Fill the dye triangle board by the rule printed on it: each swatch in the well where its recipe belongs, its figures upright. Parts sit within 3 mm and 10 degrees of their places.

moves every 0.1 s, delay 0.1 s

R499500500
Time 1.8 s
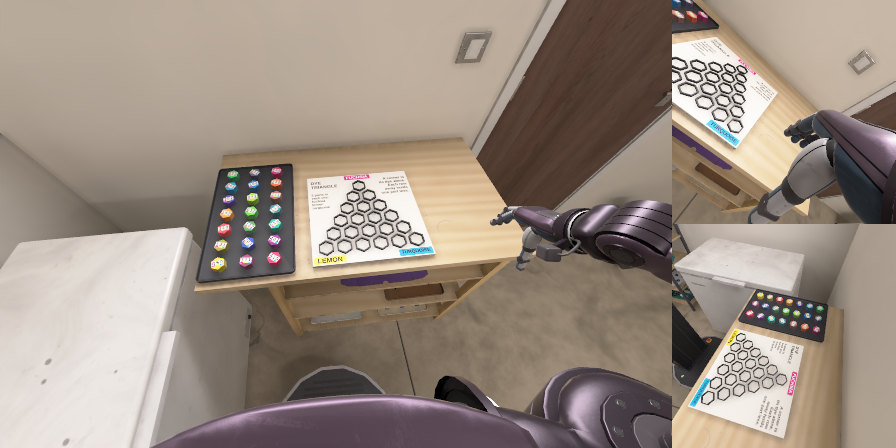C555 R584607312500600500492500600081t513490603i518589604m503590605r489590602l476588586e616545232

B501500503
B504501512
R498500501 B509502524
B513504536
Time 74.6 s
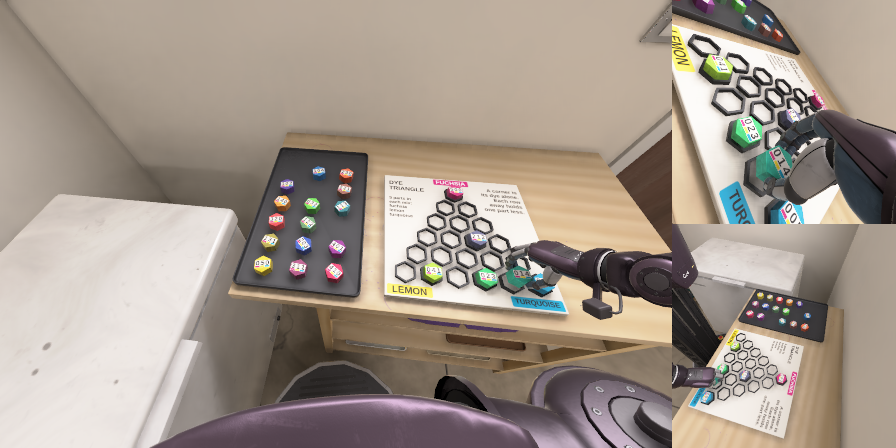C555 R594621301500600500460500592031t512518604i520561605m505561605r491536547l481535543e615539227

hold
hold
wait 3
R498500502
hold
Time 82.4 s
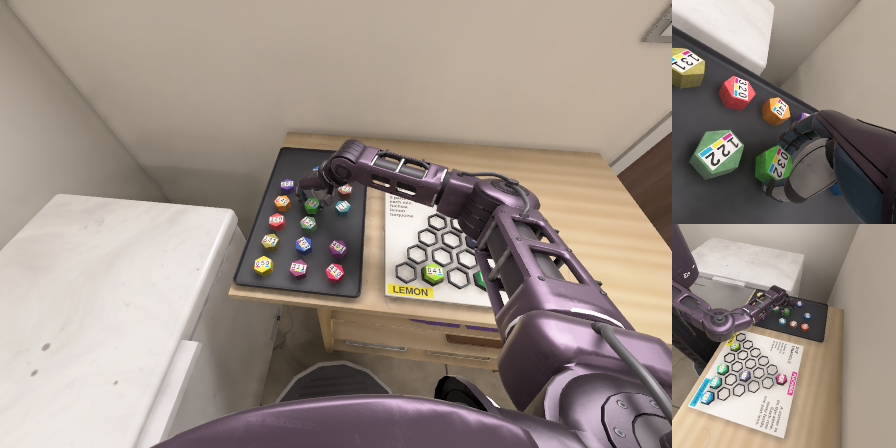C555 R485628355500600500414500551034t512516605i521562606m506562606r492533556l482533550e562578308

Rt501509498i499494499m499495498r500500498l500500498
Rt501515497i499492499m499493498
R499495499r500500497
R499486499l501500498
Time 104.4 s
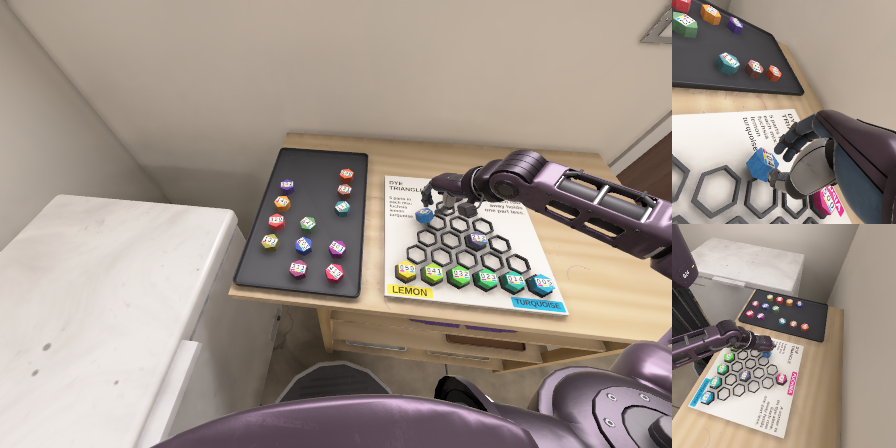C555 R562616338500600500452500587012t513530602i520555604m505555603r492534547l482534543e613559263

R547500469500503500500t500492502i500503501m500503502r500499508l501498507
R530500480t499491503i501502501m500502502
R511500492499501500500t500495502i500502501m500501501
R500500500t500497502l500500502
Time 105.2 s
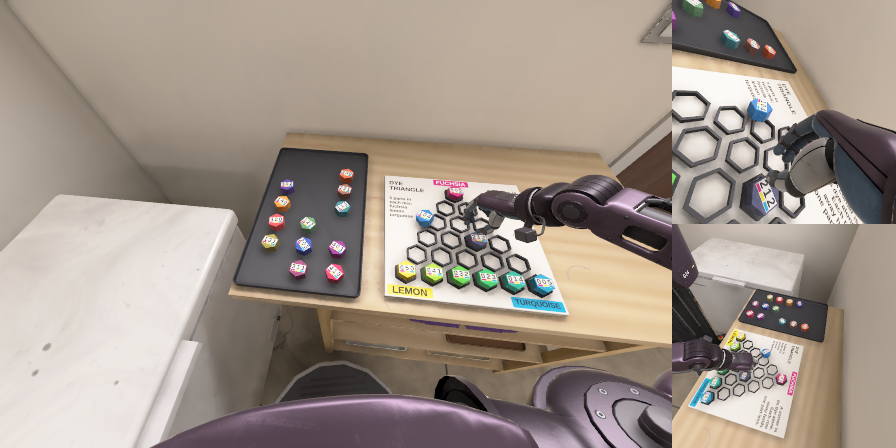C555 R577616329500600500455500589017t513525604i520555605m505555605r492534555l482533550e616553251

R489500506500496500500t500488500i500511500m500511500
R480500512500491499500t500490500
R470502519500486499500
R463502523500483500500
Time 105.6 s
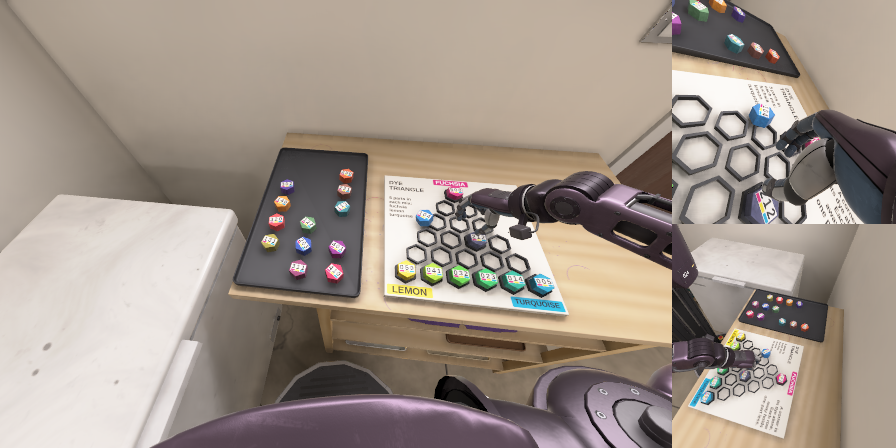C555 R572616332500600500448500585038t513514604i520565605m505565605r492534555l482533550e615557258

R460501524500483500500
R462498522501484500500
R470498518501487500500
R480499512501491500500
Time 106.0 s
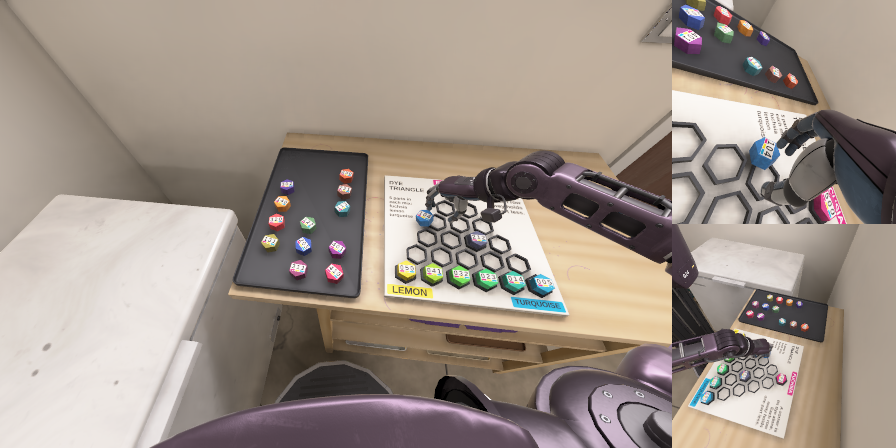C555 R558616340500600500430500571040t512513604i520566605m505566605r492534555l482533550e609563271

R489500506500495500500
hold
hold
R498501499499500495500
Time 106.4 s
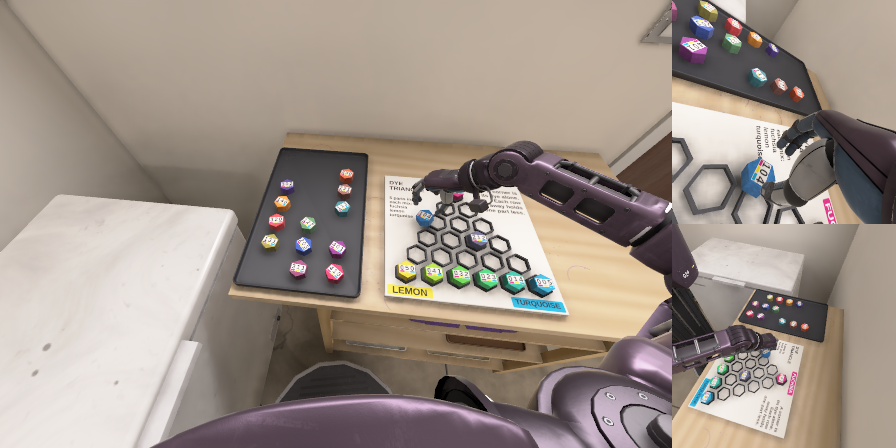C555 R554616343500600500425500567040t512513604i520566605m505566605r492534555l482533550e608564274

R496504499498500489500
R495505499498500486500
R495505499498501485500
R495505499498501485500
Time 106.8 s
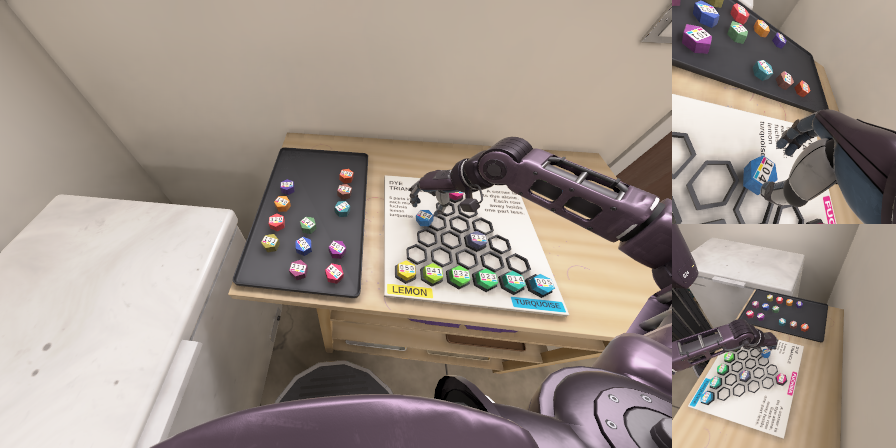C555 R554618343514599497426512567040t513513604i520566605m505566605r492534555l482533550e605565278

R496506499498501486500
R499510499499500491500
R502513499
R504513498
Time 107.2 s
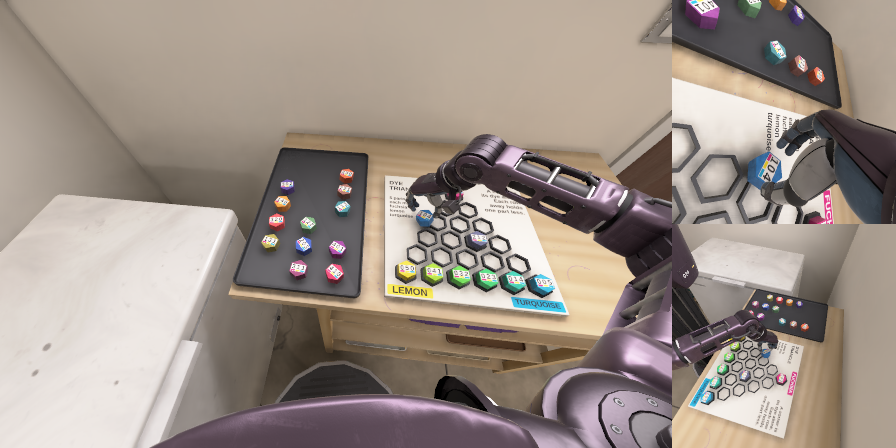C555 R554621343529596495430525567040t513513604i520566605m505566605r492534555l482533550e603567281

R503510498
R501505499
hold
hold
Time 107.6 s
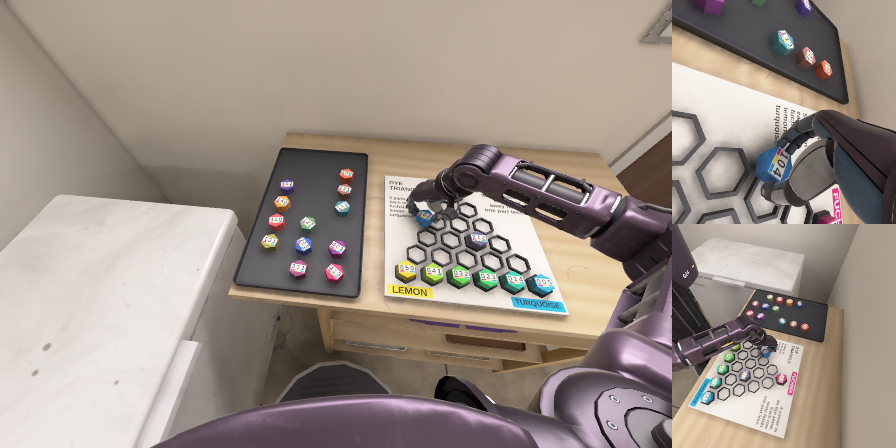C555 R555625342529596495430525567040t513513604i520566605m505566605r492534555l482533550e603568281

hold
R499500499t500511500i500489500m500489500
Rt500505500i500498500m500499500
Rt500504500i500497500m500497500
Rt500504499
Rt501509498i500495499m500495499r500500498l500501498
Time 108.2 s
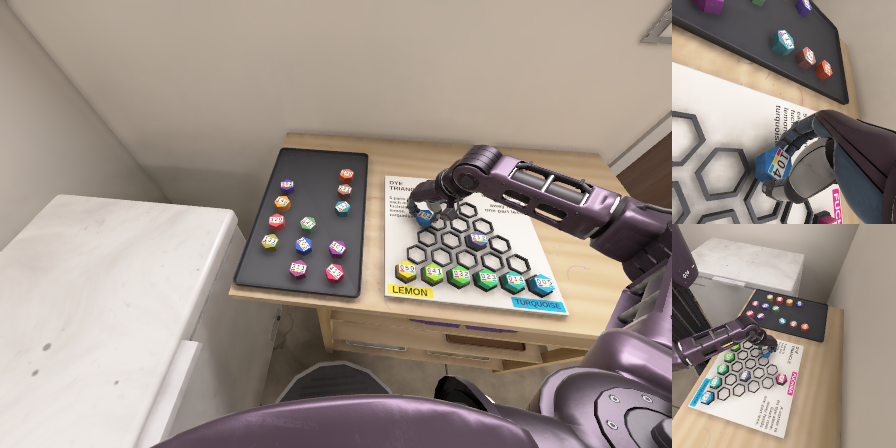C555 R555625342529596495430525567033t512516605i520562605m505562605r492534555l482533550e603568281

Rt501514497i499492498m500493498l501500498
R499496500r500500497l501500498
R499489500m500493498l501500498
R499485500500500503500r500500498l500500498
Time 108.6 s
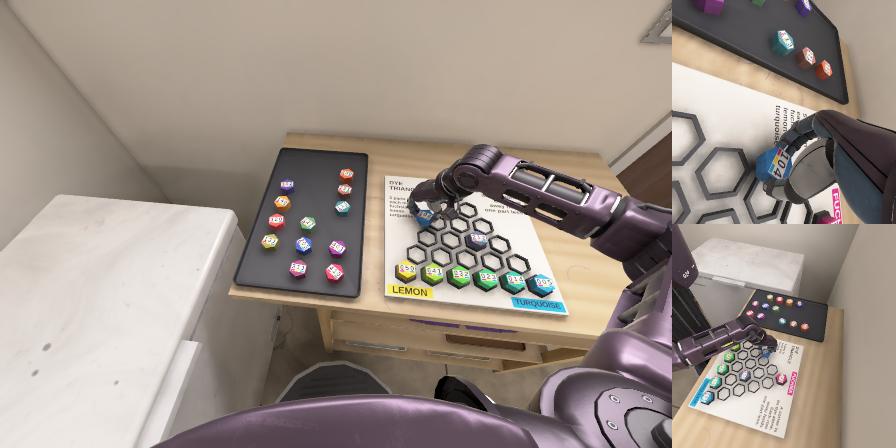C555 R555624342529596495430525567031t512517604i520561605m505561605r492534553l483533548e603568281

R500487499501500508500i500493499r500500498l500500498
R501490498502500512500
R502492498503500514500t501514497r500500498l500500498
R501492499502500514500
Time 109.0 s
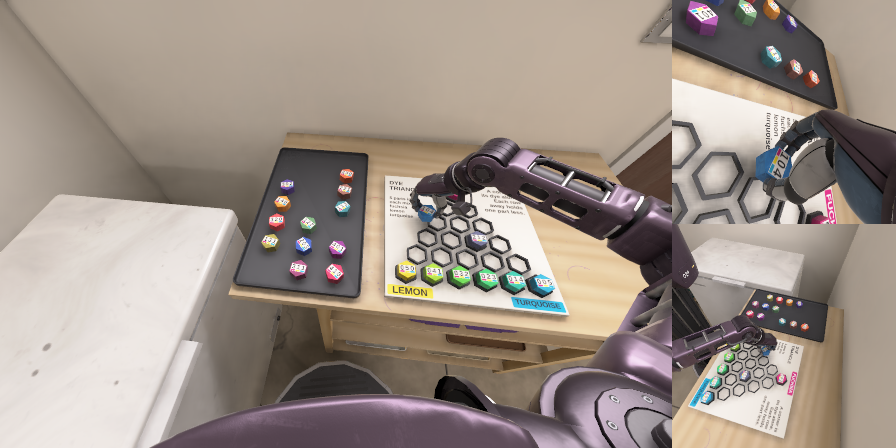C555 R555619342516599498427513567031t512517604i520561605m505561605r492534550l482533545e606565277

R501492500502500515500r500500498l500501498
R500493500502500512500
hold
R500499499t502514497r500501499l500501499
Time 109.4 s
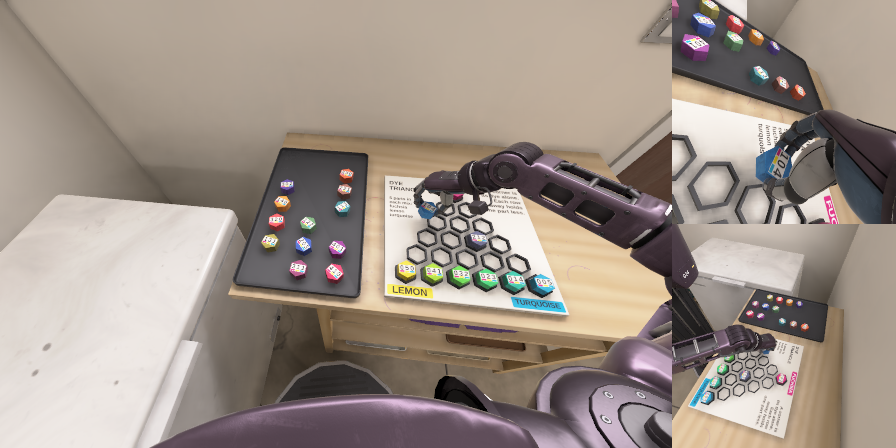C555 R555617342500600500426500567031t512517604i520561605m505561605r492533549l482534544e608565273

hold
hold
hold
R500499499r499501499
R505498496500498500500
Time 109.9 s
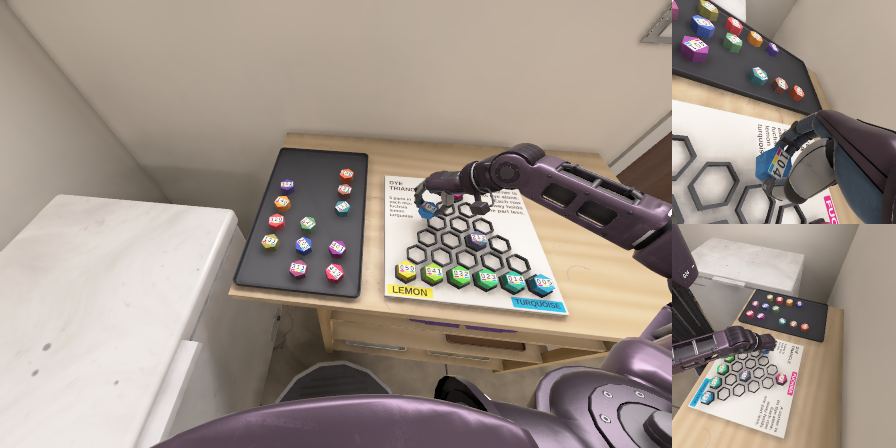C555 R555617342500600500426500567031t513517604i520561605m505561605r492534548l482535543e608565272

R513498491500495500500
R524498483500491500500
R533498478500487500500
R540498474500484500500
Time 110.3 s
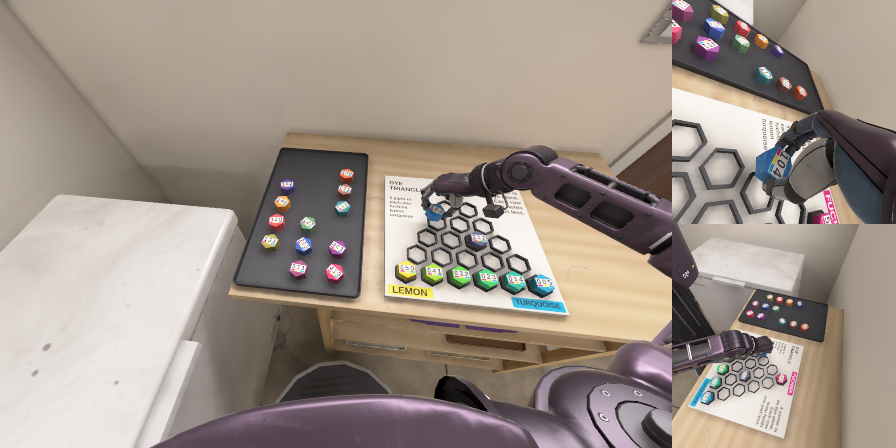C555 R562616338500600500420500561031t513517604i520561605m505561605r491535547l482535543e612562266

R544499472500483500500
R546500470500482500500
R545500471500482500500
R546500471500482500500
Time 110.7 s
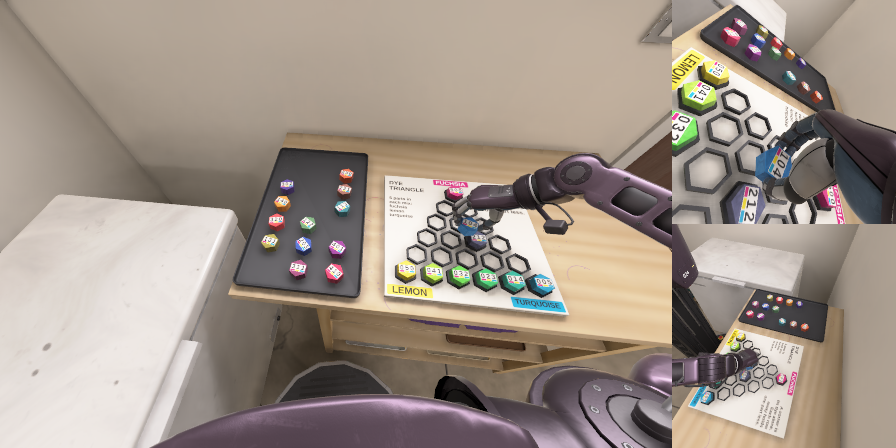C555 R579616327500600501409499541031t513517604i520561605m505561605r491535547l482535543e615556256

R545502471499483499500
R543506472499484499500
R536510476499485499500
R526513483500489500500
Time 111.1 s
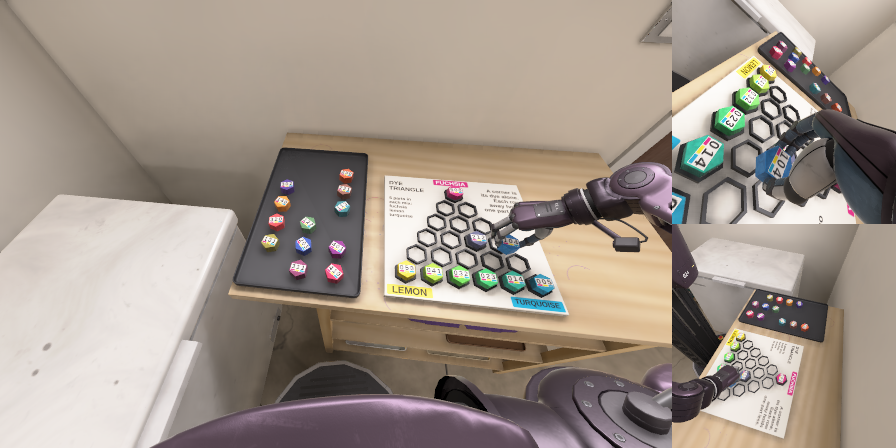C555 R597618316500600500402500519031t513517604i520561605m505561605r491535547l482535543e616554252

R515514491500494500500
R506510496
R501505499499499499500
hold
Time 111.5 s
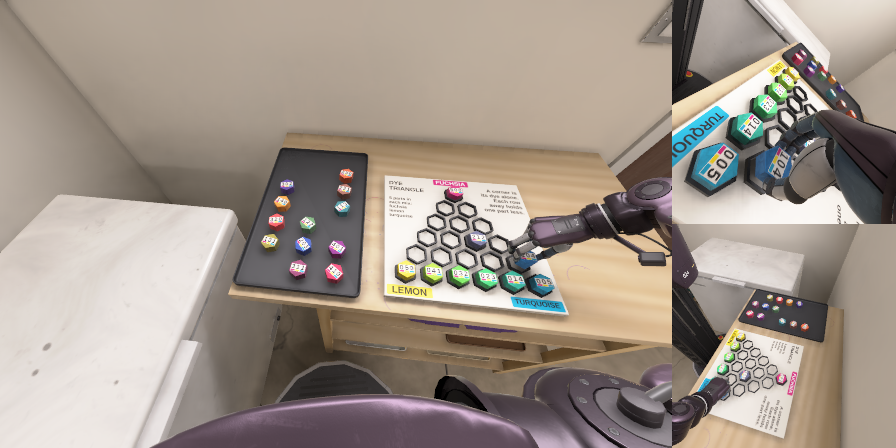C555 R602622313499600501401499512031t513517604i520561605m505561605r491535547l482535543e616555252

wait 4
R499499500
hold
hold
R498502501
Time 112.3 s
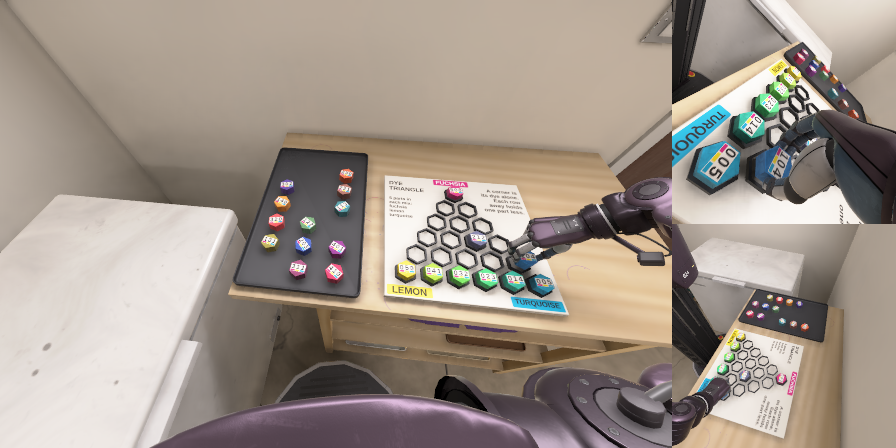C555 R603622313500600500401500511031t513517604i520561605m505561605r491535547l482535543e616555253

R497505501500499500500
R497508500
R498508500
R499507500
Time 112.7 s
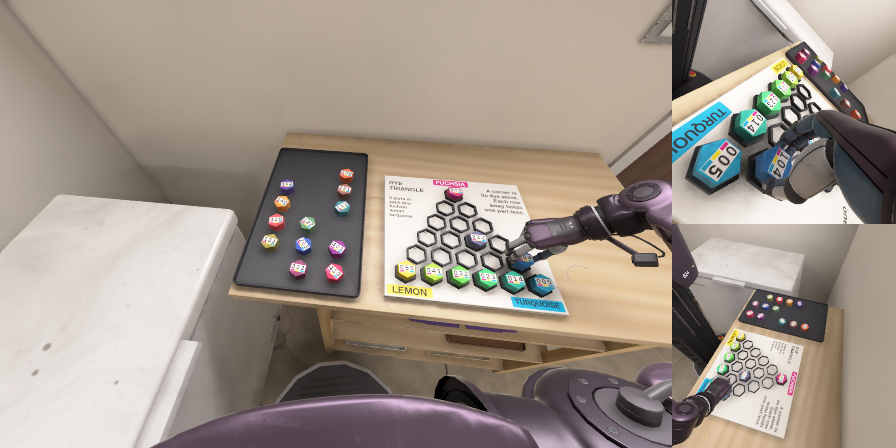C555 R602625313500600500401500510031t513517604i520561605m505561605r491535547l482535543e616556254

R499506500
R499505500
hold
hold
